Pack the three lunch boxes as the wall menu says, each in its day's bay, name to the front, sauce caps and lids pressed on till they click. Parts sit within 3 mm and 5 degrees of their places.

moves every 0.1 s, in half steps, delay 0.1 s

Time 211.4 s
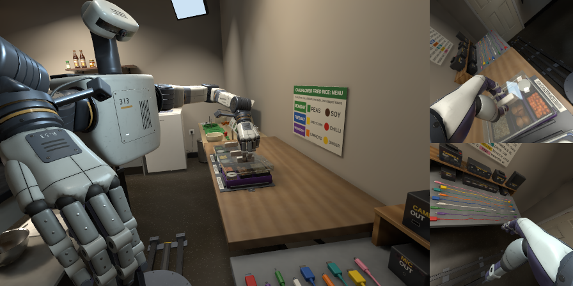C516 R466540305500600500583500445096t515488623i521606624m504606625r487607622l472604602e363505310 L526573461500600498487502599011t515465624i523439625m506439625r490457556l478458551e493514560

L501504498500504500500
L499514497500506500500
L498518499
L498516499500504500500
L498514499
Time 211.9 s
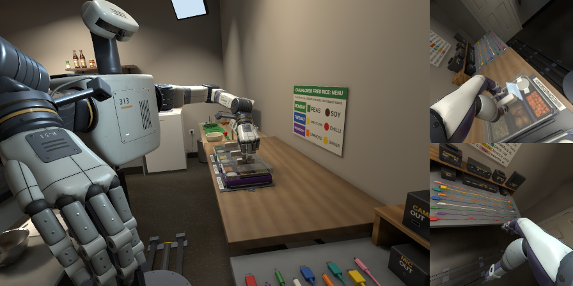C516 R466540305500600500583500445096t515488623i521606624m504606625r487607622l472604602e363506310 L526575460500600498490502599011t514465624i523439625m506439625r490457556l478458551e494514559

L498512499
L500508500
L500506500
L500508500
hold
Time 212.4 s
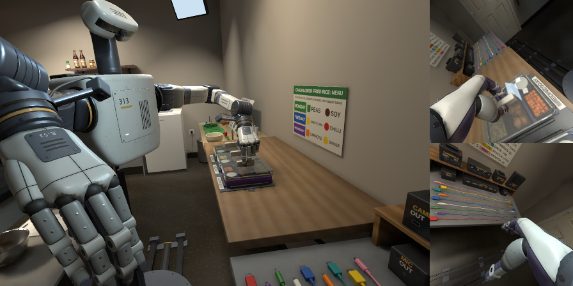C516 R466540305501600500583500445096t515488623i521606624m504606625r487607622l472604602e363505310 L526577460500600498491502600011t514465624i523440625m506440625r490457556l478458551e494515559

hold
L503504502
L506500502
L503502502
L499502504
L495502504
L494502501
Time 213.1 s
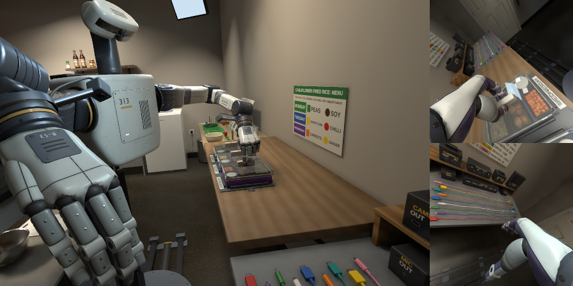C516 R466540305500600500583500445096t515488623i521606624m504606625r487607622l472604602e363506310 L526577460500600498492502600011t514465624i523439625m506440625r490457556l478458551e494515559

L494504498
L496504495
L499504494
L502504494
L505504496
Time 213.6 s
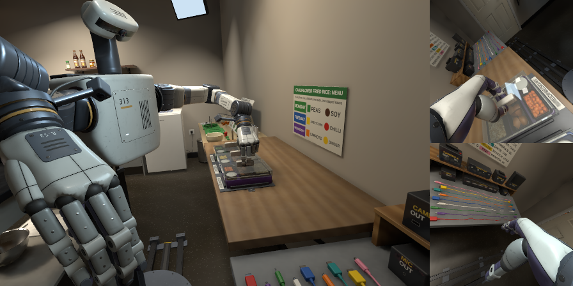C516 R466540305500600500583500445096t515488623i521606624m504606625r487607622l472604602e363505310 L525577460500600498491502600011t514465624i523440625m506440625r490457556l478458551e494515559

L506504499
L503506502
L502506504
hold
hold
